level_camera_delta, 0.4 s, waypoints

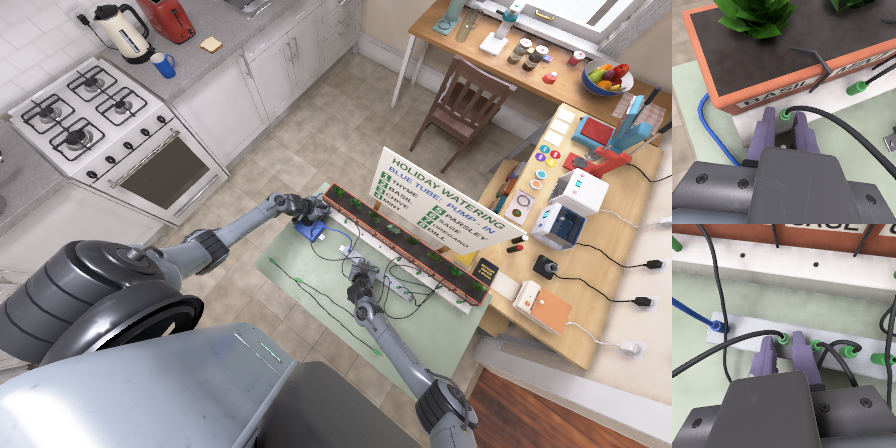R 117 954 138, 17 80 57, 96 0 -29, 21. L -44 949 383, 56 79 23, 39 0 -92, 21. Base. Camera 1891, 0 95 32, 100 0 0

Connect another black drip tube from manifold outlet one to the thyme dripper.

R495460484490494496500 L502401477501505508500 B500500500
